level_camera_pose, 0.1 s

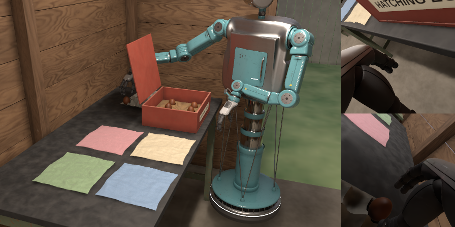R -254 733 2039, -11 98 -16, -56 -19 -80, 63, tips 15 8 124, 21 86 125, 4 86 126. L 316 821 1774, 7 99 7, 67 -10 73, 96, tips 15 12 123, 21 -106 124, 4 -106 125. Base. Camera 1618, 1 39 92, 100 -1 0
R436683760489598484444481420063t500500500i500500500m500500500 L579705694507599507567490573096t500500500i500500500m500500500 B500500500

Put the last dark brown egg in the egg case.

R435687757489598484443481420063
